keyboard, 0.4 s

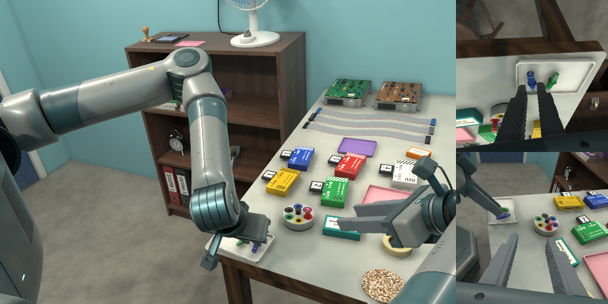R 184 499 555, -53 54 65, 77 -1 64, 44. L -16 603 629, 21 82 54, -93 0 36, 16. Camera 652, -6 50 86, 99 12 0

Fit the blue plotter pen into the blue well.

R> w1 L> a1
